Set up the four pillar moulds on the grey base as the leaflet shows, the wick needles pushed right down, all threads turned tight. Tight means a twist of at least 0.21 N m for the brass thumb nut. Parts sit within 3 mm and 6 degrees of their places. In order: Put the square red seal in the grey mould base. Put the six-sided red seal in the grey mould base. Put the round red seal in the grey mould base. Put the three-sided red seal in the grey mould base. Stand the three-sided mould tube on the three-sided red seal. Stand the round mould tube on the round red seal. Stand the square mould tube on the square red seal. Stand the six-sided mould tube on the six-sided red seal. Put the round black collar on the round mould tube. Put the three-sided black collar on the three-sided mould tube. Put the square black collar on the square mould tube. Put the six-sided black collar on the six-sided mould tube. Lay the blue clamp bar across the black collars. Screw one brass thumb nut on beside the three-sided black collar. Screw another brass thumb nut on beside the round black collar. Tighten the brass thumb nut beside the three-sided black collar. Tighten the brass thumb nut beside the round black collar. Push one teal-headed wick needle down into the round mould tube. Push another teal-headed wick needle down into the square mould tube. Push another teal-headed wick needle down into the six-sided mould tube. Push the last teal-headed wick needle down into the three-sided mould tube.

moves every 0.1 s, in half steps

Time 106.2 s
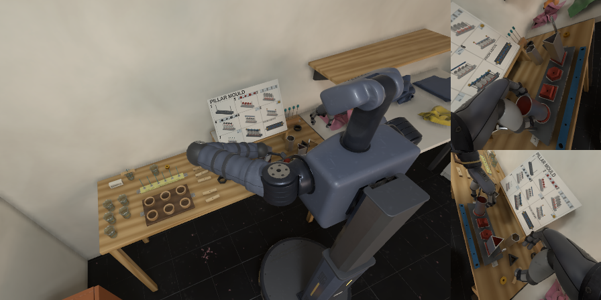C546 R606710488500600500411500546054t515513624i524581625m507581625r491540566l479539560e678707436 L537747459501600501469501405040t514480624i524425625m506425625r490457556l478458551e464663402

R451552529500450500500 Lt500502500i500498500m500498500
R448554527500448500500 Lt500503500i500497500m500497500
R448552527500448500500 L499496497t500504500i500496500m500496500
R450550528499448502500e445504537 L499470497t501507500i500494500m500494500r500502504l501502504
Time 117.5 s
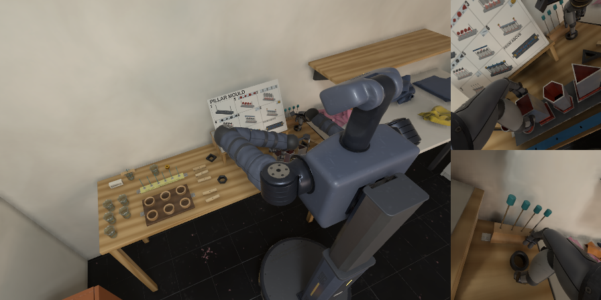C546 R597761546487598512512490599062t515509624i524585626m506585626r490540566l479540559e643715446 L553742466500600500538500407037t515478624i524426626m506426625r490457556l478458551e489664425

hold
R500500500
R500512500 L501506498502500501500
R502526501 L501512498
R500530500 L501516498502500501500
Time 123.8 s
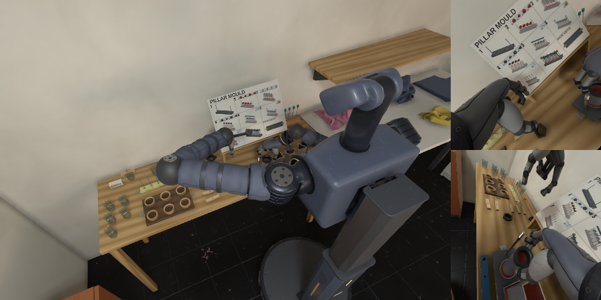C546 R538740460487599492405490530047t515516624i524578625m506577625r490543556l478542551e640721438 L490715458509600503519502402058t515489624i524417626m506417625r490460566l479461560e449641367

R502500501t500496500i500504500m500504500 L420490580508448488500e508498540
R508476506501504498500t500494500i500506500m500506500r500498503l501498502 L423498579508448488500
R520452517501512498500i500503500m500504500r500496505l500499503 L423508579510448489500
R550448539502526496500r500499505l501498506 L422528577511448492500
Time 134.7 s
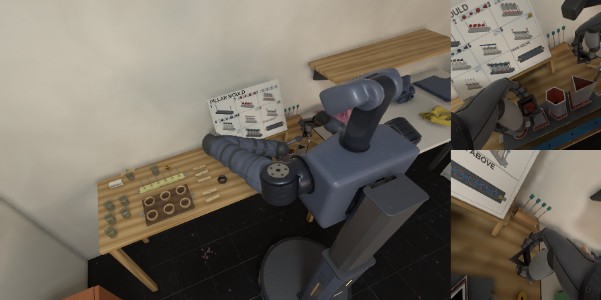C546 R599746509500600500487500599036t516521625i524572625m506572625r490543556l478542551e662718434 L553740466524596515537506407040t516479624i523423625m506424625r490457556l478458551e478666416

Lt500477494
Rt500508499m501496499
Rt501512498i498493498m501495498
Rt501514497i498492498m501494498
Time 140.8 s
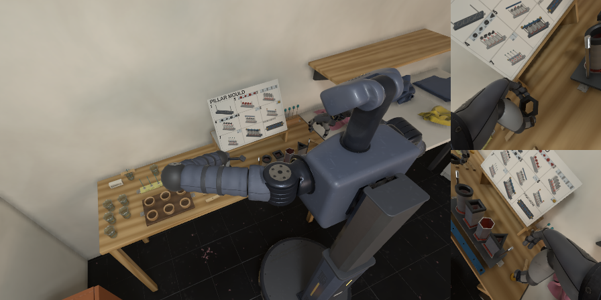C546 R607720484501600501427500569057t515511624i524583625m506583625r490541564l478540558e690700431 L487743452500600500497500400042t515480624i524423625m507423625r490460560l479460554e449652369

R530482507499480502500r500499501l501500501 L594414524498520499500t502478495i498511498m499511497r500499497l500499498e511456544
R511494501500492500500r500499501 L597418525498522499500t502480495i499510498m499510497l500499498e514454552
R503500499l501499501 L602424526500522500500t502481496m500509498e522458563
L608432527500524500500t501482496i500509499r499499499l500499499e527458570
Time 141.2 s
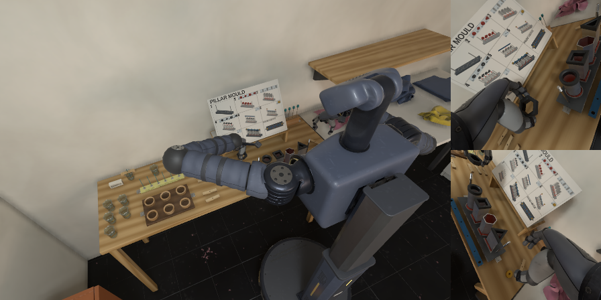C546 R611718484500600501421500561057t515511624i524583625m506583625r490540566l479540559e695695430 L508725457499600500481500402043t516481624i523423625m506423625r490459557l479459552e452643380

L615446530500524500500t501480496i499510499l500499499e536464582
L621462531501526498500t501479495m500510497r500499499e546474589
L623486532501526498500i499511498r500499499e555490594
L623506532500526500500e565504597
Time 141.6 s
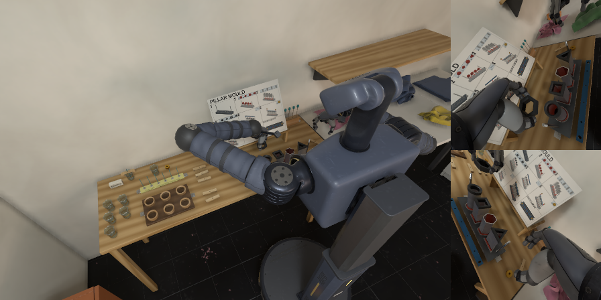C546 R611718484500600501421500562057t515511624i524583625m506583625r490540566l479539560e695695430 L534717464500600500463500407043t516481624i523423625m507423625r490458556l478458551e462637400

L622526529500528500500t501478495r500499499e571520593
L619538530501526498500i499511498m499511497e578530588
L615548530501524498500
L603554526500522500500
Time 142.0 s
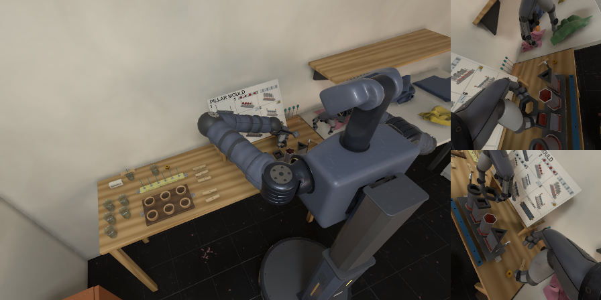C546 R611718485500600501421500562057t515511624i524583625m506583625r490540566l479539560e695695430 L560725470500600500445500416043t515481624i524423625m506423625r490457556l478458551e480643419

L568560517501516498500
L530558507
L506540501501502498500
L498516499
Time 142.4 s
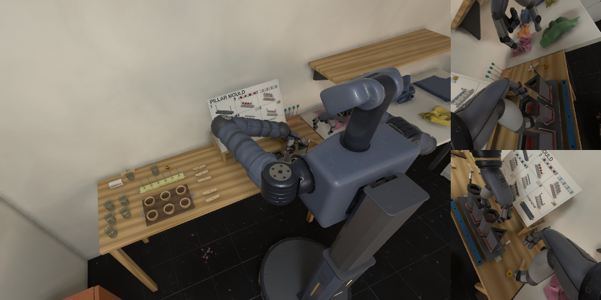C546 R611718485500600501421500562057t515511624i524583625m506583625r490540566l479539560e695695430 L570736473500600500439500421043t515481624i523423625m506423625r490457556l478458551e488652425

L497504501
hold
hold
hold
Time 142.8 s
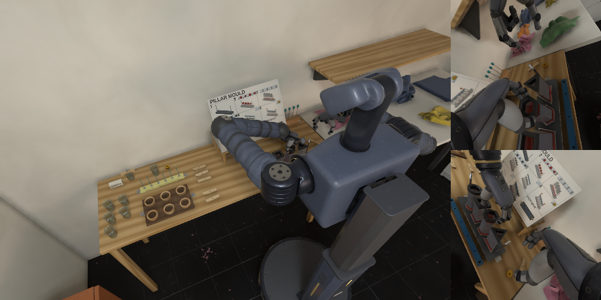C546 R611718485500600501421500562057t515511624i524583625m506583625r490540566l479539560e695695430 L570737473500600500439500421043t515481624i523423625m506423625r490457556l478458551e488653425

hold
hold
hold
L498508499
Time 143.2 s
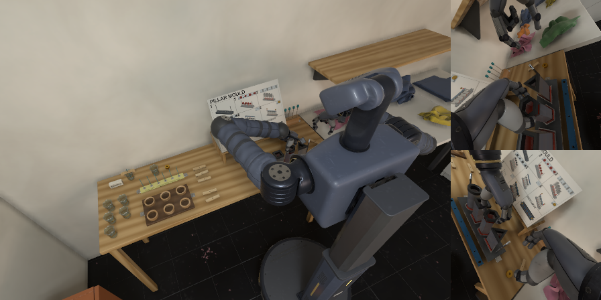C546 R611718484500600501421500562057t515511624i524583625m506583625r490540566l479539560e695695430 L569737473500600500439500421043t515481624i523423625m506423625r490457556l478458551e488653425

L498516499502498501500
L498520499e504512502
L498516499e504506502
L500508500e502504501
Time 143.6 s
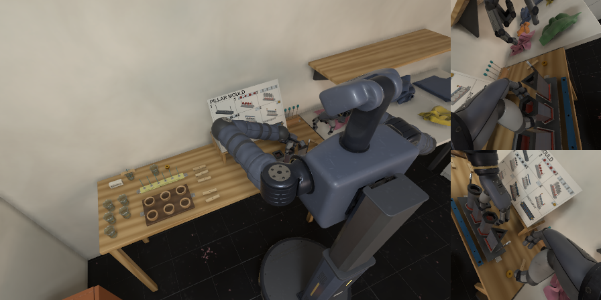C546 R611718484500600501421500562057t515511624i524583625m506583625r490540566l479539560e695696430 L569740473500600501440501420043t515481624i523423625m506423625r490457556l478458551e488655425

hold
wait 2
Lt501482497i499509499m500508498
L500504500500502500500t500494499i500503499m500503499
Lt500501500i500499500m500499500
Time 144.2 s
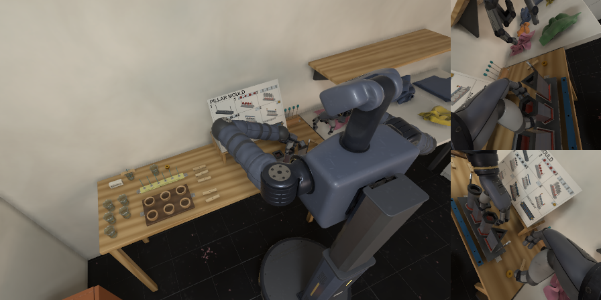C546 R611718484500600501421500562057t515511624i524583625m506583625r490540566l479539560e695696430 L569740473500600501439501421043t515481624i523423625m506423625r490457556l478458551e488655425

L498504499498500499500t500502500i500498500m500498500
Lt500503500i500497500m500497500
L500496500t500504500i500496500m500496500
L500470500t500510500i500491500m500491500r500500503l500502504
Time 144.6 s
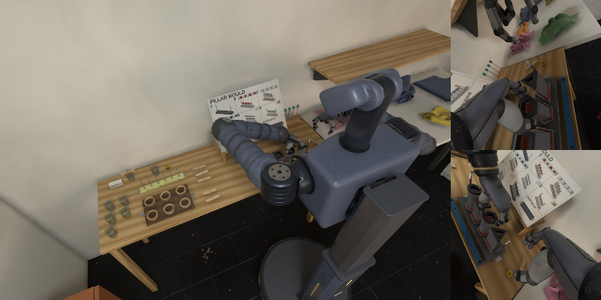C546 R611718485500600501421500562057t515511624i524583625m506583625r490540566l479539560e695696430 L569740472500600500439500421050t515485624i523420625m506420625r490457556l478458551e488655425

L494444495t500508500i500494500m500494500r500501504l500501503
L467440467495500497500r500502507l501502506
L439452439489498494500r500501504l500500503
L419466422486498493500r499500504l500500503e425448436
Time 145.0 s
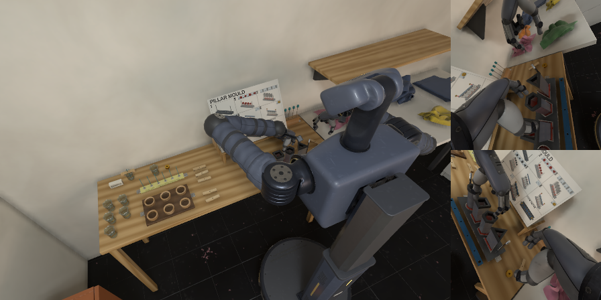C546 R611718485500600501421500562057t515511624i524583625m506583625r490540566l479539560e695696430 L563729466502600497440499420064t515492624i523414625m506414625r490459562l478460556e479646419

L414474415482500491500r500500502l500500502e424448425
L414476415482500491500r500500502e427452415
L414480413482500491500r500500502e427468401
L414482413482500491500r500500502l501500501e422502381
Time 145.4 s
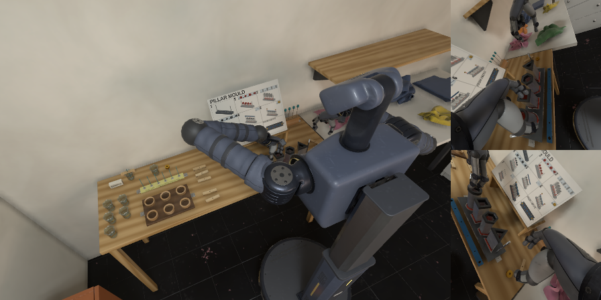C546 R611718484500600501421500562057t515511624i524583625m506583625r490540566l479539560e695695430 L544724447509598485440493420064t515493624i523414625m506414625r490459564l478460558e463637401

L415496416484500492500r500501501e431528376
L430536430485500494500r500501501e449550402
L448578448488500496500l500501501
Re500500500 L471596474e490564479
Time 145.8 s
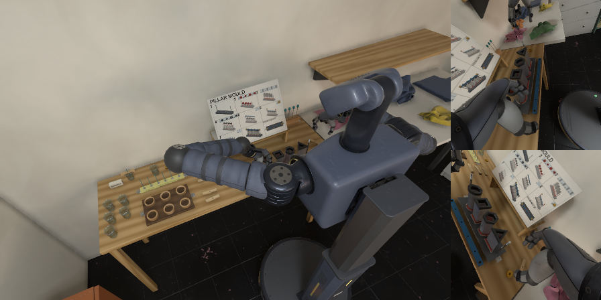C546 R611718484500600501421500562057t515511624i524583625m506583625r490540566l479539560e695695430 L529730432514596475440489421064t515493624i523414625m506414625r490460566l479460559e452646380

L489594494e500562500
L500590500498500499500e508558515
R500500500 L500584500
L498574499
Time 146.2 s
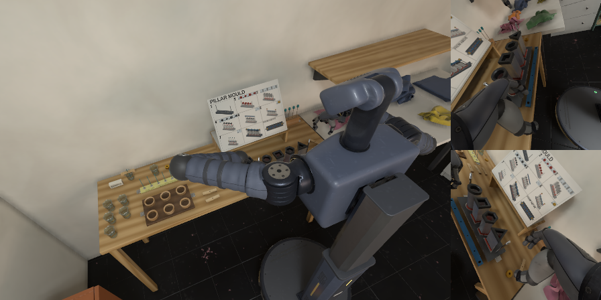C546 R611718485500600501421500562057t515511624i524583625m506583625r490540566l479539560e695695430 L528750431515595474440488421064t515493624i523414625m506414625r490460566l479461560e453659382

L500562500
L500538500
L500514500
hold
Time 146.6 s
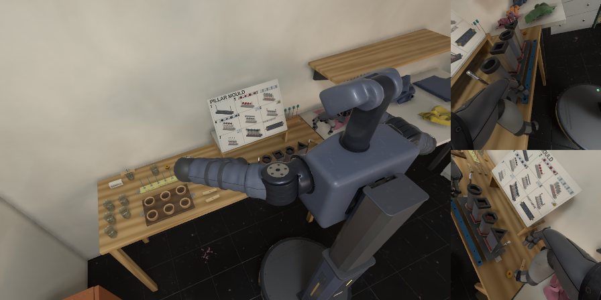C546 R611718485500600501421500562057t515511624i524583625m506583625r490540566l479539560e695695430 L528759431515595474440488421064t515493624i523414625m506414625r490460566l479461560e455664384

hold
hold
L501516498
L501532498499500502500
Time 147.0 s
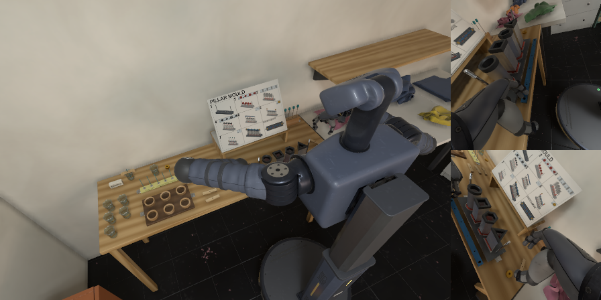C546 R611718485500600501421500562057t515511624i524583625m506583625r490540566l479539560e695695430 L528761430515595474440488421064t515493624i523414625m506414625r490460566l479461560e455665384

L500532500
L499524502
L498514499
Lm500498501
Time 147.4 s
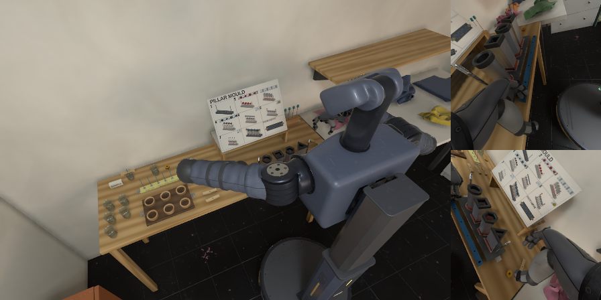C546 R611718484500600501421500562057t515511624i524583625m506583625r490540566l479539560e695695430 L528765431515596475440488421063t515493624i523414625m507415624r490460566l479461560e456668386

L492508494
L486508493m499498502
L474506489
L463508485m498500502e489496474
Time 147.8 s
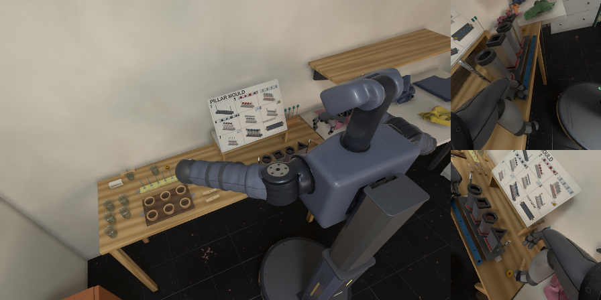C546 R611718484500600501421500562057t515511624i524583625m506583625r490540566l479539560e695695430 L525765430515596475439489421065t515493624i523414625m508411625r490460566l479461560e455667384

L450508483e487498464
L443508480m497502502e486498457
L439510478m497504501e486500452
L439510478m497505501e488502453
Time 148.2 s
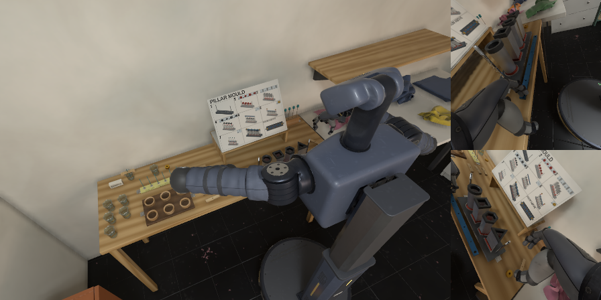C546 R611718484500600501421500562057t515511624i524583625m506583625r490540566l479539560e695695430 L515764427515596476439490421066t515493624i523414625m507410626r490460566l479461560e452666375

L439510478496500503500m497506501
L439510478m497506501
L437510479m497507500
L437510479
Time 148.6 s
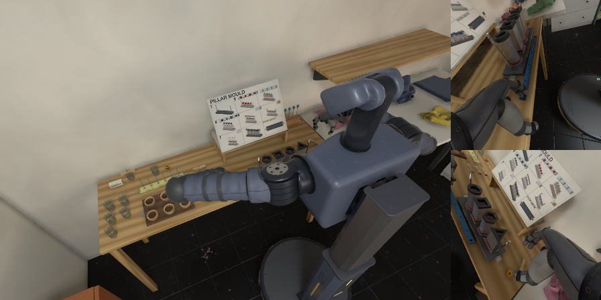C546 R611718484500600501421500562057t515511624i524583625m506583625r490540566l479539560e695695430 L503765423515596476439490421065t515493624i523414625m506412626r490460566l479461560e450666365

L438510477m498506500
L439508478
L439508478
L439508478
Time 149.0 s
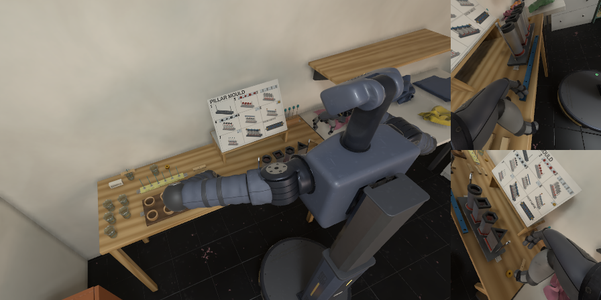C546 R611718484500600501421500562057t515511624i524583625m506583625r490540566l479539560e695695430 L491765419515596476439489421064t515493624i523414625m506414625r490460566l479461560e450665357

L439508478e498492481
L441508479
L448510482
L459508483
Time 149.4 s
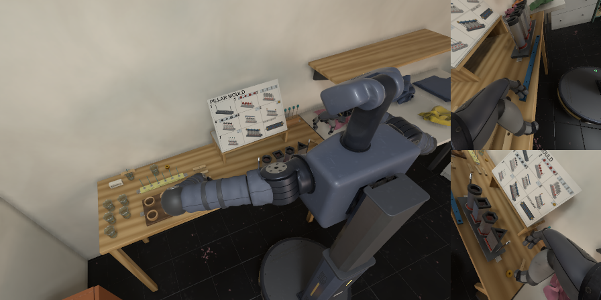C546 R611718484500600501421500562057t515511624i524583625m506583625r490540566l479539560e695695430 L481765416515596476439489421064t515493624i523414625m506414625r490460566l479461560e449664353

L471508487
Lm499503500
L491508495
hold
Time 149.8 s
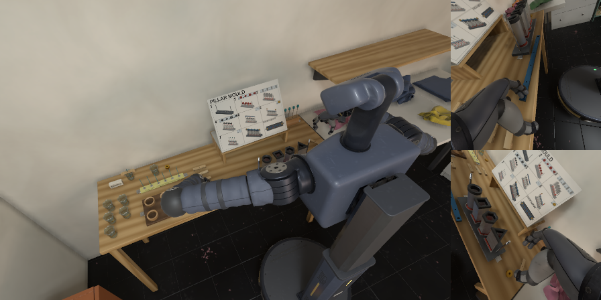C546 R611718484500600501421500562057t515511624i524583625m506583625r490540566l479539560e695695430 L478765415515596475439489421064t515493624i523414625m506414625r490460566l479461560e449664351

L496496495
L496482495
L496474498m500502500
L500472500m501498500
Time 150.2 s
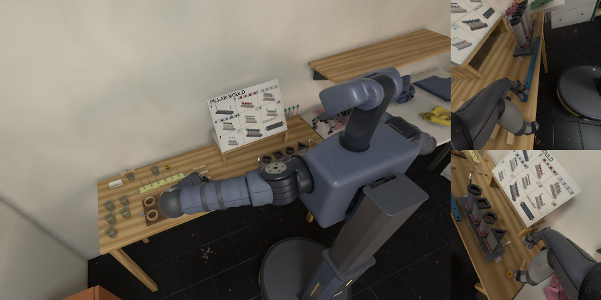C546 R611718485500600501421500562057t515511624i524583625m506583625r490540566l479539560e695695430 L477761414514596474440488421062t515493624i523414625m505417625r490460566l479461560e449662349

L502482501m501497500
L500490500m501497500
hold
hold
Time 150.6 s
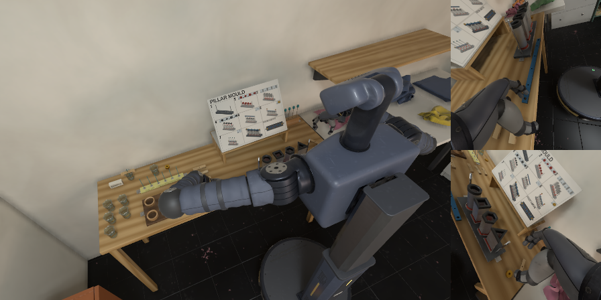C546 R611718485500600501421500562057t515511624i524583625m506583625r490540566l479539560e695695430 L478759414514596474440488421064t515493624i523414625m506414625r490460566l479461560e449661348

hold
L502500501
hold
hold
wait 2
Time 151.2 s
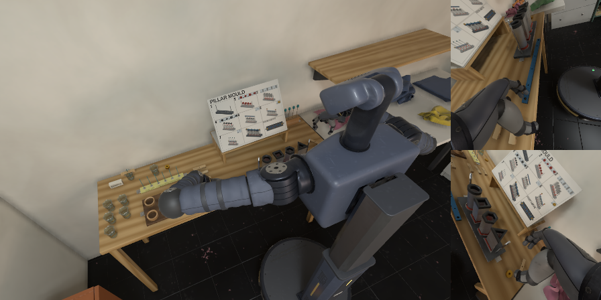C546 R611718485500600501421500562057t515511624i524583625m506583625r490540566l479539560e695695430 L478759415514596474439488421064t515493624i523414625m506414625r490460566l479461560e449661349

Le504518488
Le506524480
Le506522485
Le506520485
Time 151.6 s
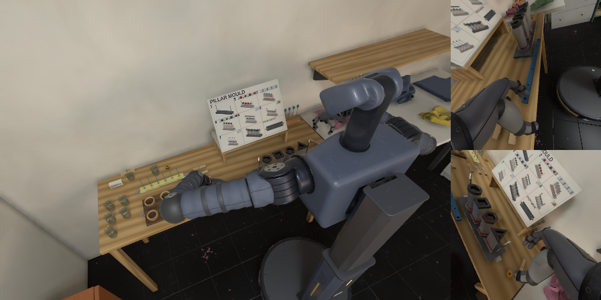C546 R611718484500600501421500562057t515511624i524583625m506583625r490540566l479539560e695695430 L478759415514596474439488421064t515493624i523414625m506414625r490460566l479461560e450665346

Le507524486
Le507524486
Le508524484
Le508524488
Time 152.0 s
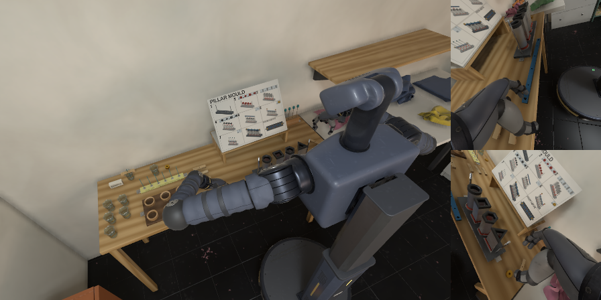C546 R611718485500600501421500562057t515511624i524583625m506583625r490540566l479539560e695695430 L478759415514596474439488421064t515493624i523414625m506414625r490460566l479461560e452670342

Le509524487
Le512530486
Le512528486
Le514530487
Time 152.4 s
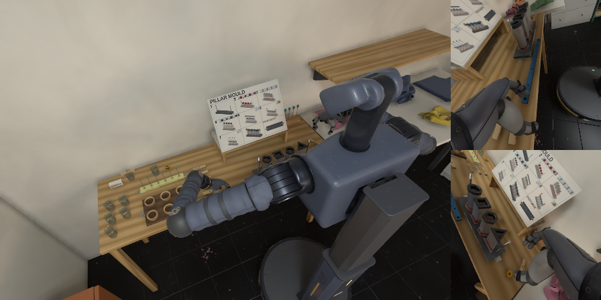C546 R611718485500600501421500562057t515511624i524583625m506583625r490540566l479539560e695695430 L478759414514595474439488421064t515493624i523414625m506414625r490460566l479461560e454676339

Le516534486
Le519538485
Le521540486
Le524544488
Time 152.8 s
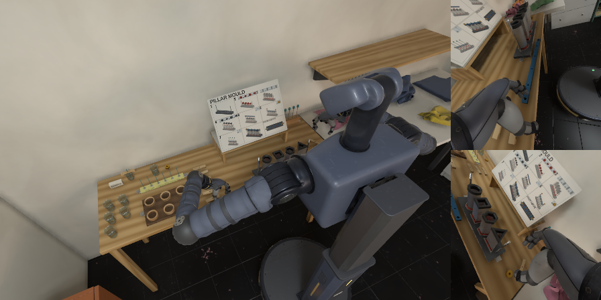C546 R611718485500600501421500562057t515511624i524583625m506583625r490540566l479539560e695695430 L478759415514596474440488421064t515493624i523414625m506414625r490460566l479461560e458684336

Le531550489
Le534554491
Le537556494
Le541558499
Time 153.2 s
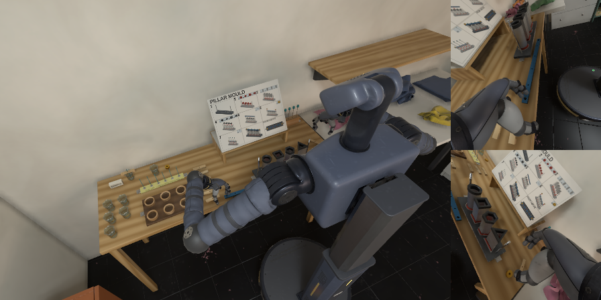C546 R611718484500600501421500562057t515511624i524583625m506583625r490540566l479539560e695695430 L478759414514596474440488421064t515493624i523414625m506414625r490460566l479461560e465695334

Le548560502
Le548556507
Le532536508
hold
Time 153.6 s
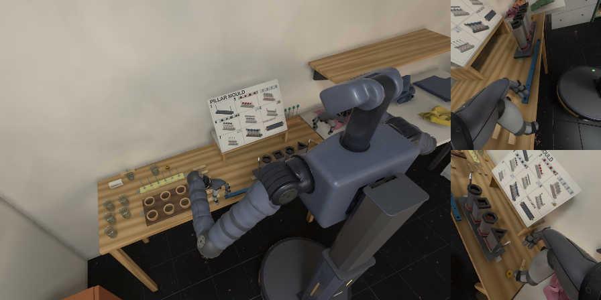C546 R611718485500600501421500562057t515511624i524583625m506583625r490540566l479539560e695695430 L478759414514596474440488421064t515493624i523414625m506414625r490460566l479461560e474706334

hold
L523492512505484503500t500494500i500506500m500505500
L549486523508466506500t500487500i500513500m500512500
L567484528509458509500i500513500m500512500
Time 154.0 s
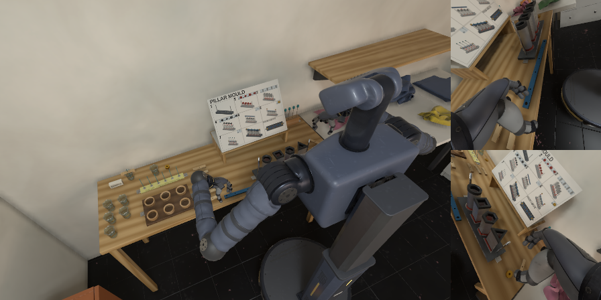C546 R611718485500600501421500562057t515511624i524583625m506583625r490540566l479539560e695695430 L483758417515597478450489414053t515488624i523419625m506419626r490460566l479461560e477707331

L571484532511454510500t500489500i500510500m500511500e552532473
L575488534512450511500t500494499i500503500m500503499r500500499l500500499e566542480
L575494534510450512500t500501500i500502500m500503500r500499500l501500500e577550490
L575502534509450514500t500499500i500501500m500503500r500499500
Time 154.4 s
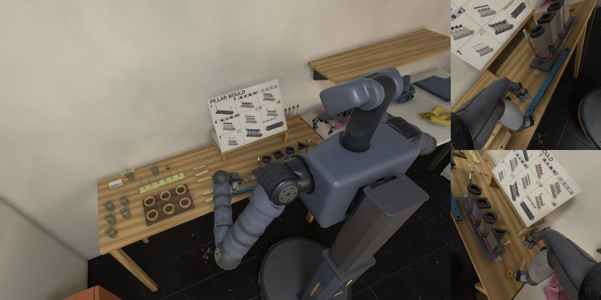C546 R611718484500600501421500562057t515511624i524583625m506583625r490540566l479539560e695695430 L499755425512599491484493402035t515478624i523428625m506428625r490460566l479461559e490716327

L574512536508450515500t501488498i499507499m500508498r500500498l500499498
L574520536506450514500t500498500i500501500m500501500r500501500l500499500
L568524533504454513500t501490498i500505499m500504499r500500498l500500499
L550526526503466513500t499505501i501497501m500496501r500500501l500500501
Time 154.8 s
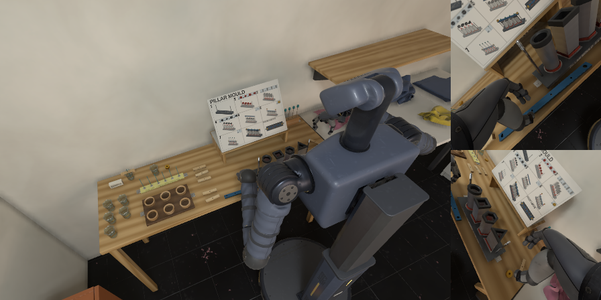C546 R611718485500600501421500562057t515511624i524583625m506583625r490540566l479539560e695695430 L514759433504600499521498402025t515473623i523432625m506432625r490460565l479460559e516727331

L532526517500478509500e556512513
L516518508500488504500l500500501e512502506
L505510503e490498502
Le489500499
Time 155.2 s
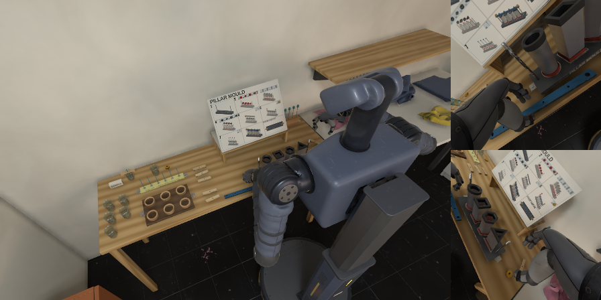C546 R611718485500600501421500562057t515511624i524583625m506583625r490540566l479539560e695695430 L519763435500600499532499405031t515476624i524430626m506430625r490460566l478461559e522728333

hold
hold
hold
hold
